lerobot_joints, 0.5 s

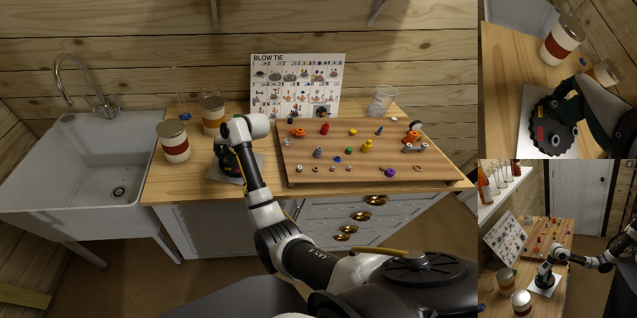R joints 28 -1 91 17 -85 -26, 568 -172 973, 1 0 -100, 87 50 1, 24, tips 15 27 124, 24 66 125, 6 66 125, -10 42 58, -22 41 53. Torso joints 447. Base. Head -21 48. Camera 66 -31 1548, 62 -24 -75, -36 -93 0
{"j1.pos": 28.2, "j2.pos": -0.9, "j3.pos": 91.1, "j4.pos": 16.5, "j5.pos": -85.4, "j6.pos": -25.9, "grip.pos": 25, "thumb_x.pos": 14.9, "thumb_y.pos": 26.7, "thumb_z.pos": 124.3, "index_x.pos": 24.0, "index_y.pos": 65.6, "index_z.pos": 125.1, "middle_x.pos": 6.3, "middle_y.pos": 66.1, "middle_z.pos": 125.2, "ring_x.pos": -9.9, "ring_y.pos": 41.9, "ring_z.pos": 57.9, "little_x.pos": -21.7, "little_y.pos": 40.9, "little_z.pos": 52.7, "t1.pos": 447.3, "forward.pos": 0.0, "left.pos": 0.0, "turn_left.pos": 0.0, "pan.pos": -21.0, "tilt.pos": 48.1}

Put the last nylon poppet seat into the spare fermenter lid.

{"j1.pos": 26.0, "j2.pos": 8.0, "j3.pos": 100.0, "j4.pos": 25.9, "j5.pos": -91.7, "j6.pos": -23.1, "grip.pos": 29, "thumb_x.pos": 14.9, "thumb_y.pos": 25.0, "thumb_z.pos": 124.3, "index_x.pos": 24.0, "index_y.pos": 68.1, "index_z.pos": 125.1, "middle_x.pos": 6.3, "middle_y.pos": 68.3, "middle_z.pos": 125.2, "ring_x.pos": -9.8, "ring_y.pos": 40.8, "ring_z.pos": 64.2, "little_x.pos": -21.7, "little_y.pos": 39.8, "little_z.pos": 58.0, "t1.pos": 447.3, "forward.pos": 0.0, "left.pos": -0.1, "turn_left.pos": 0.0, "pan.pos": -21.0, "tilt.pos": 48.1}
